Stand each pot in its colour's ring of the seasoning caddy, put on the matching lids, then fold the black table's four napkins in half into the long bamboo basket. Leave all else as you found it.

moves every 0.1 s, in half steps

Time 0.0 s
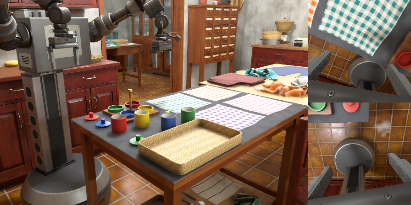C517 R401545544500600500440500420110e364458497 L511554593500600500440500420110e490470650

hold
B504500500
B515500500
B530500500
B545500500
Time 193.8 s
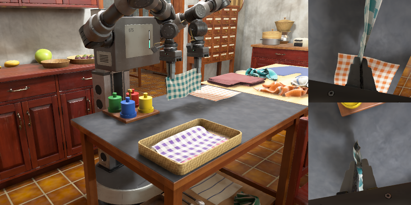C517 R521562559503600497438505578011e486469515 L557561589503600496438505578003e589470638

R514456485 L511458487496498498500e486466515
R511466489498498498500 L509466489
R509478491 L507476493
R505488494 L504488496
L502496498
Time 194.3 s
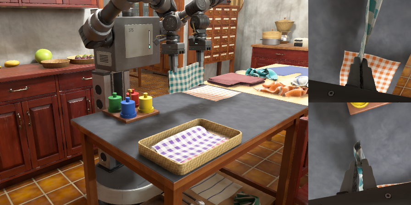C517 R523554557505600495437507577011e483464515 L559554586504600495437507578003e586465640

hold
hold
hold
hold
hold
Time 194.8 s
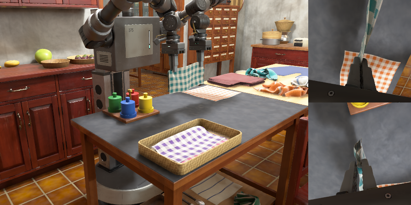C517 R523554557505600495437507577011e483464515 L559554586504600495437507578003e586465640

hold
hold
hold
hold
hold
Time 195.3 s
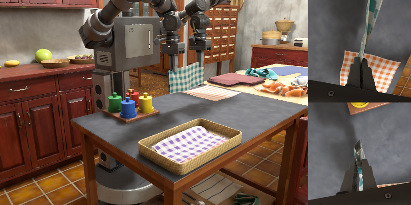C517 R523554557505600495437507577011e483464515 L559554586504600495437507578003e586465640

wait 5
R502500496 L502500496
R507500491498498500500 L505498492498498500500
R514500481498498498500 L510498485498496498500
R519498472496496496500 L515498477496494496500
R526498461494494495500 L520500468495494493500
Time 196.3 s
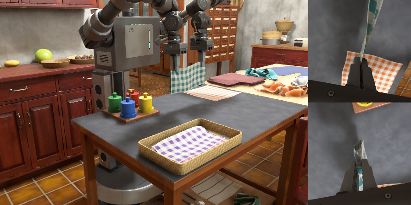C517 R526554554506600494436509576011e483464515 L561554584506600494436508576003e586465639

R533498451493492493500 L525498458493494493500
R540498444493492491500 L529498453493492493500
R543498440493492491500 L533498451493490491500
R545498439493492491500 L534498449493490491500
R545496437491490491500 L534496447491492491500
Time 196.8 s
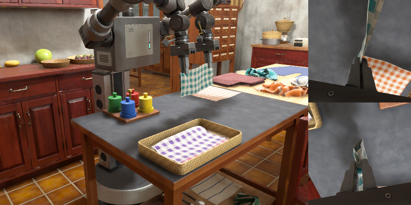C517 R536553540513599489432517571011e481466512 L569553572513599489431517571003e584466633

R545496437491490491500e494500495 L534496447491490491500e487500474
R545496439491490491500 L534498449491490491500e483500472
R545496439491492491500 L534498449491490491500
R545496439493492491500 L534496447491492491500
R545496439493490491500 L536496448491492491500
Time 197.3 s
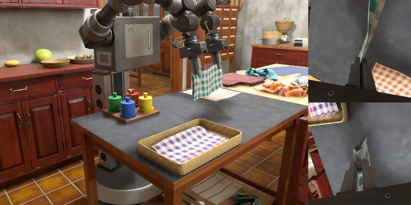C517 R546553526520597484428526564011e480467510 L577553561520597484428526564003e581467626

R545498439491490491500 L536496448491490491500
R545498439491490491500 L534496449493490491500
R545496439491492491500 L531496451493490491500
R541496442493492491500 L531498453493492491500
R538496448493492493500 L529498457493492493500
